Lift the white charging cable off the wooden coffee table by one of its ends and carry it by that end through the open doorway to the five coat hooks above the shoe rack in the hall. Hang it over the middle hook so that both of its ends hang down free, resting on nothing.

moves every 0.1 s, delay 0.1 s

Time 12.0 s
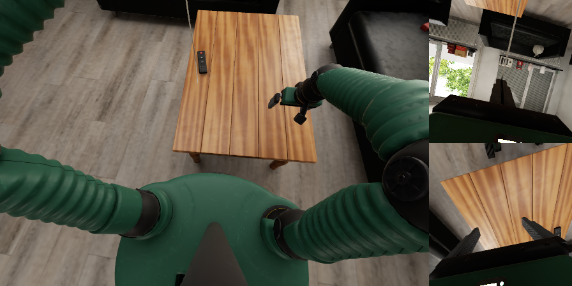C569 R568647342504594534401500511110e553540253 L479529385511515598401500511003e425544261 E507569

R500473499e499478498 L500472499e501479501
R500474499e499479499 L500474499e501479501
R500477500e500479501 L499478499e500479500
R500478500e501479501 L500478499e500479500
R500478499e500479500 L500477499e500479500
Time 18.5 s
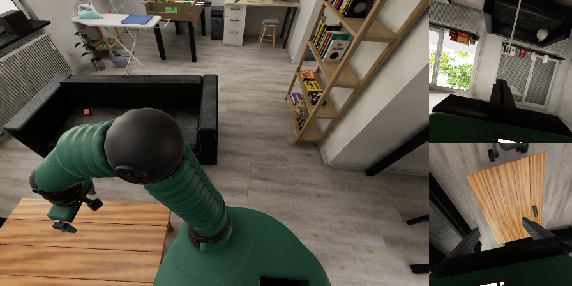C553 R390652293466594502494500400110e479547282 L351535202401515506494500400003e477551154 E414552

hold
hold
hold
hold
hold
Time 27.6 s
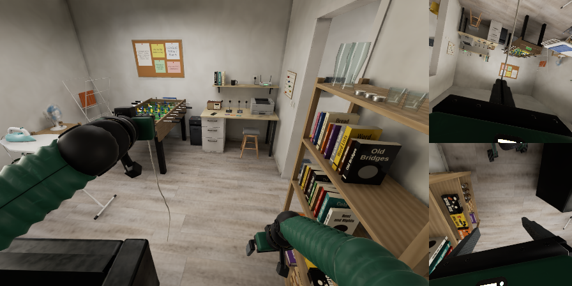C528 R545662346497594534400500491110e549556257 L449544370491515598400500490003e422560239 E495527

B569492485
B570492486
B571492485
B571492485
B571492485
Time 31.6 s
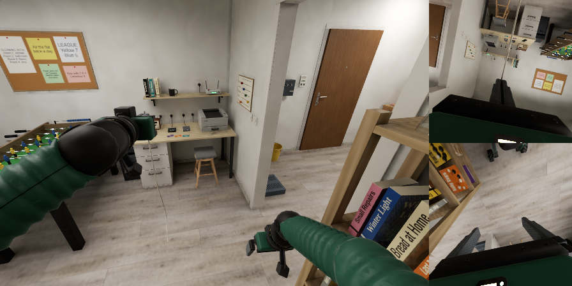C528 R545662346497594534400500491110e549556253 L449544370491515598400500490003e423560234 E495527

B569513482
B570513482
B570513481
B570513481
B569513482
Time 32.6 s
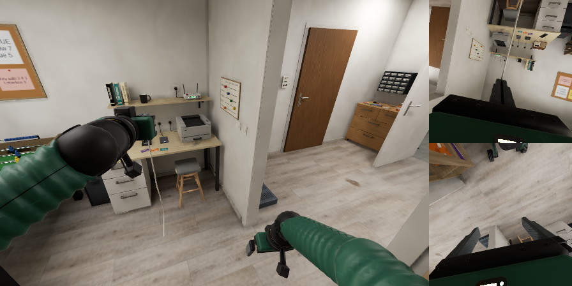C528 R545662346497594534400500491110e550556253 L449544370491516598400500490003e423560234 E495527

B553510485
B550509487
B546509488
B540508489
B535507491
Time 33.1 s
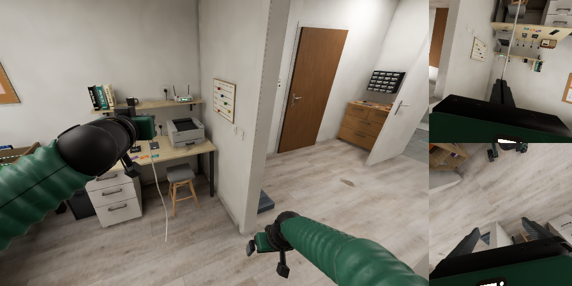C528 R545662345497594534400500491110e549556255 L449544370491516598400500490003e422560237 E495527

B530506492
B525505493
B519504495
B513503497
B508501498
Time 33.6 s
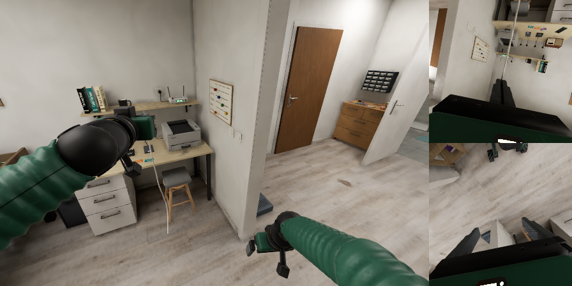C528 R545662345497594534400500491110e549556254 L449544370491516598400500490003e422560236 E495527

B503501498
B503504494
B507509486
B511515478
B515520470
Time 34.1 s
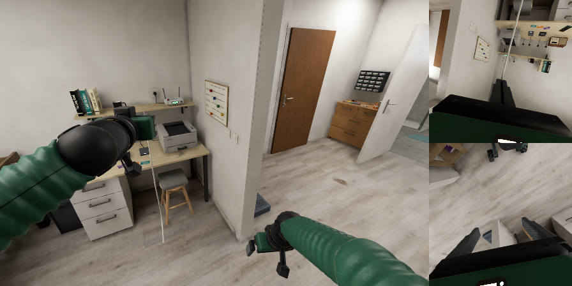C528 R544662346496594535400499491110e547556257 L449544370490515598400500490003e420560238 E495527

B520525462
B524529455
B527533448
B531536442
B534540437
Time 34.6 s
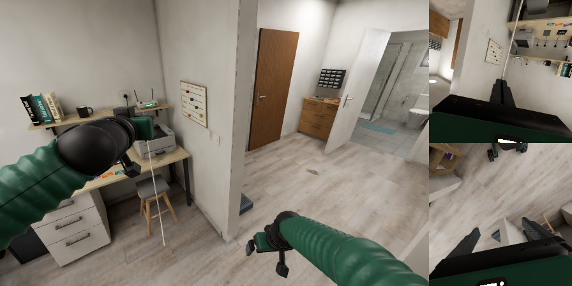C528 R544662346497594534400500491110e549556257 L449544370491515598400500490003e422560236 E495527

B536543432
B539545428
B541547425
B542548422
B543549421
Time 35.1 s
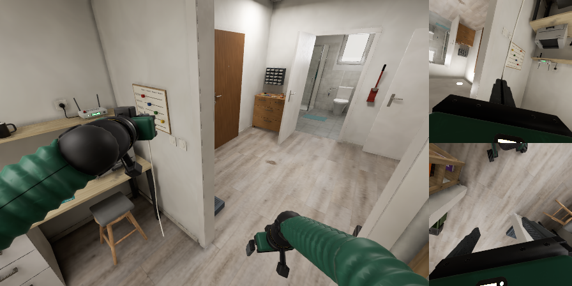C528 R545662346497594534400500491110e550556256 L449544371490515598400500490003e424560235 E495527

B544550420
B544550420
B543549421
B542548423
B540547426
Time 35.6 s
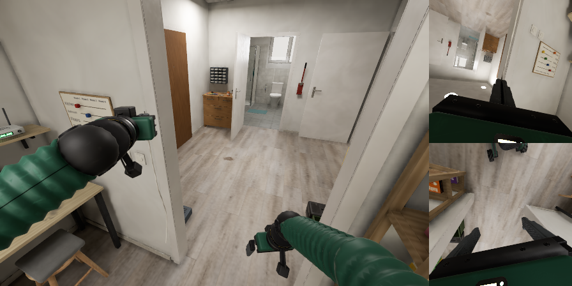C528 R545662346497594534400500491110e549556256 L449544370491516598400500490003e422560238 E495527

B538544429
B536542433
B533539438
B530535444
B527531450
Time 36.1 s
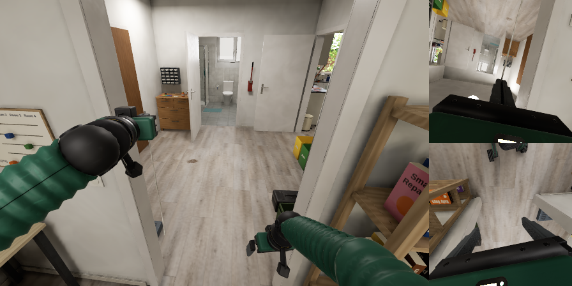C528 R545662346497594534400500491110e551556256 L450544370491516598400500490003e425560235 E495527

B523528457
B518523464
B514518472
B510513480
B506508488
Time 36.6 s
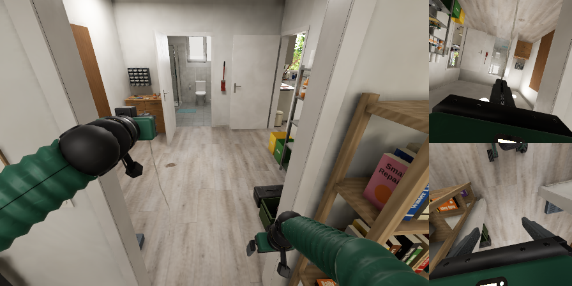C528 R545662346497594534400500491110e550556256 L450544370491516598400500490003e423560238 E495527

hold
hold
hold
hold
hold
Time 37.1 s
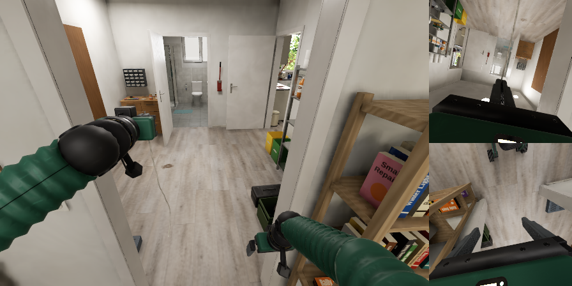C528 R545662346497594534400500491110e548556256 L449544370491515598400500491003e421560238 E495527

hold
hold
hold
hold
hold
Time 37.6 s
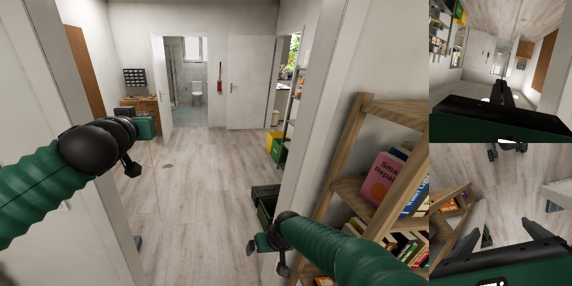C528 R545662346497594534400500491110e548556256 L449544370491515598400500490003e421560238 E495527

B501500499
B504500499
B510500500
B517500500
B525499499
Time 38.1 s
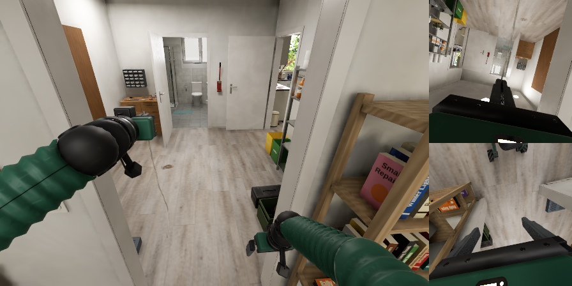C528 R545662347497594535400500491110e548556258 L449544371491515598400500490003e421560240 E495527

B532499499
B538498499
B544498499
B549498499
B554498499
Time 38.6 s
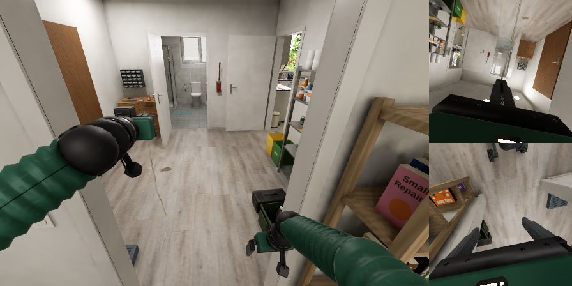C528 R545662346497594534400500491110e549556254 L449544371491515598400500490003e422560236 E495527

B558498499
B562498499
B565498499
B567498498
B569497498
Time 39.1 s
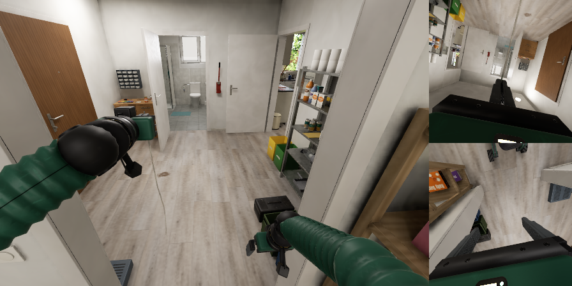C528 R545662346497594534400500491110e549556253 L449544370491515598400500490003e422560235 E495527

B570497499
B570497499
B569498498
B567498498
B565497499
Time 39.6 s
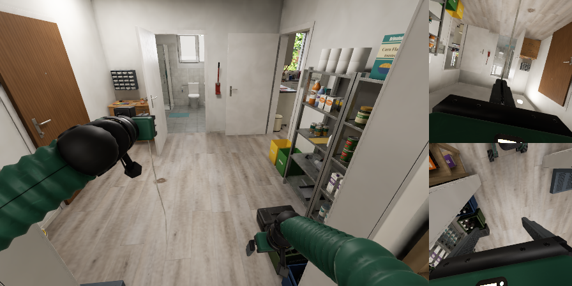C528 R544662346497594534400500491110e548556252 L449544370491516598400500491003e421560234 E495527

B562497499
B559498499
B555498499
B550498499
B544499499
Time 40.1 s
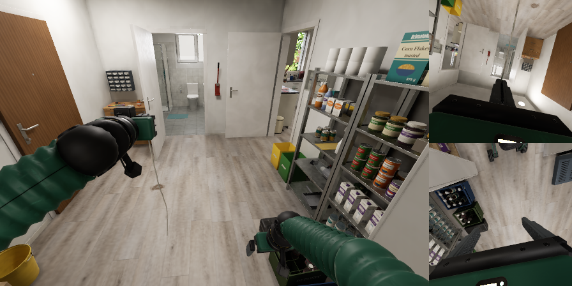C528 R545662345497594534400500491110e548556255 L449544370491516598400500490003e421560237 E495527

B538499499
B532499499
B525499499
B518499499
B511499500
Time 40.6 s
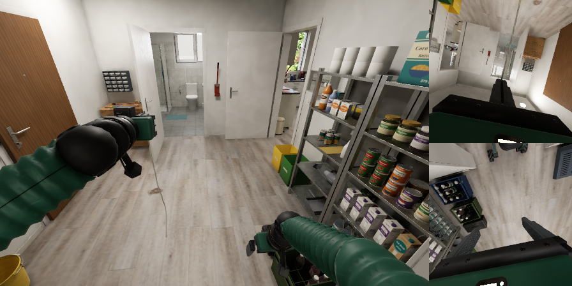C528 R545662345497594534400500491110e549556255 L449544370491516598400500490003e421560237 E495527

B505500500
B504500501
B509499503
B517498504
B524498505
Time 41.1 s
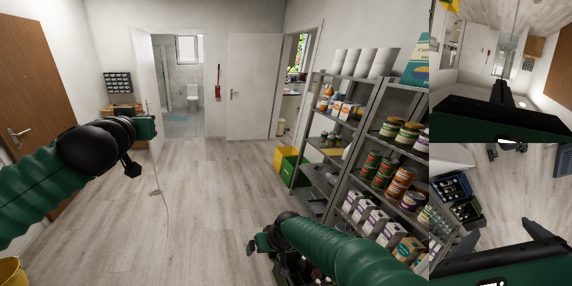C527 R545661347497594535400500491110e548556257 L449544370491515598400500490003e421560239 E495527

B530498507
B537497509
B543497511
B548496512
B552496513
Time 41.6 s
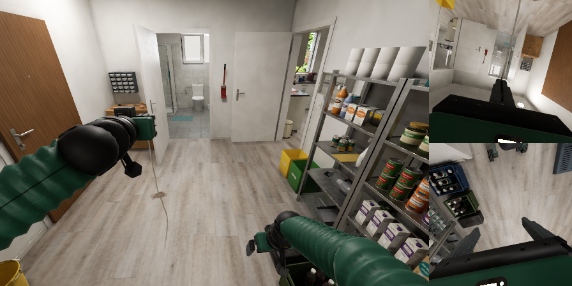C528 R544662346497594534400500491110e548556254 L449544371491515598400500491003e421560237 E495527

B557496514
B561496515
B564495516
B566495516
B568495516
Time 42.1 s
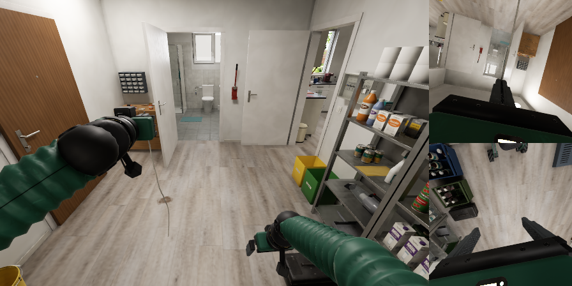C528 R545662346497594534400500491110e548556256 L449544370491515598400500491003e421560238 E495527

B570495517
B570495518
B570495517
B569495517
B567495516
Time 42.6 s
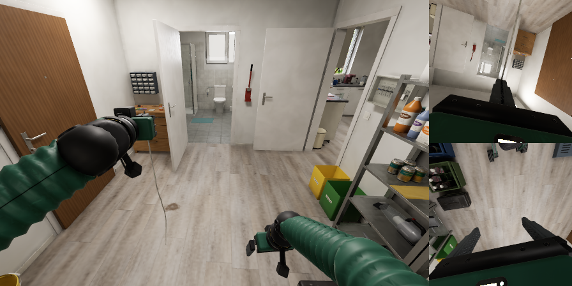C528 R544662346497594534400500491110e548556252 L449544370491516598400500491003e421560234 E495527

B564496516
B561496515
B558496514
B554496513
B549496512
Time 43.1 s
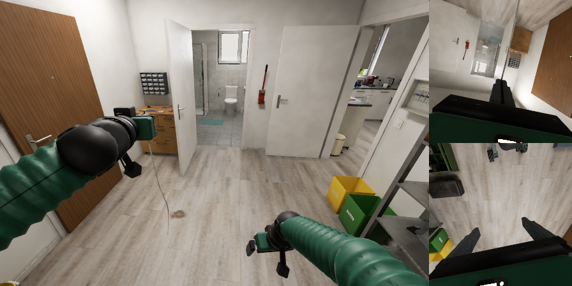C528 R545662346497594534400500491110e549556252 L449544370491516598400500491003e421560235 E495527

B543496511
B537497509
B532498508
B526498506
B518498505
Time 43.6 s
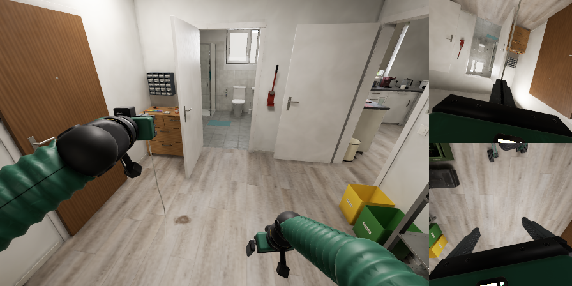C528 R544662346497594534400500491110e548556254 L449544370491516598400500490003e421560236 E495527

B511499503
B505500501
B502499503
B503497507
B507495512
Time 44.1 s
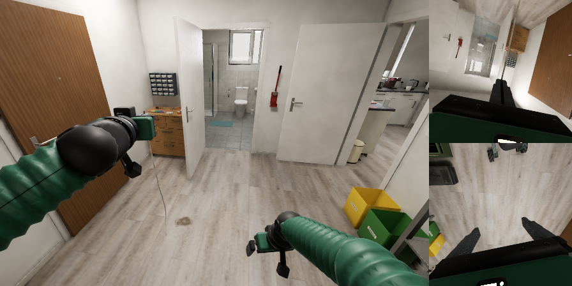C528 R545662346497594534400500491110e549556257 L449544370491515598400500490003e422560239 E495527

B510493518
B514491524
B517490529
B519488534
B522486539
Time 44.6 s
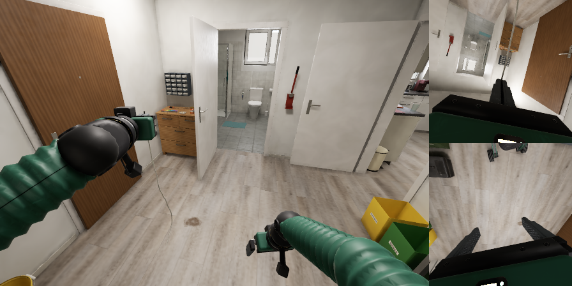C528 R545662346497594534400500491110e548556255 L449544370491515598400500491003e421560238 E495527

B525485543
B528484548
B530482553
B533480557
B535479560
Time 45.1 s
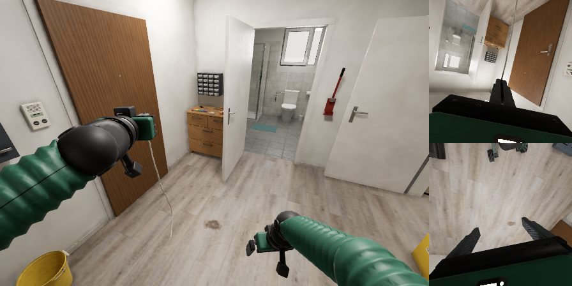C528 R545662346497594534400500491110e549556257 L449544370491515598400500491003e421560238 E495527

B537478564
B539477568
B541476571
B543475573
B545475575
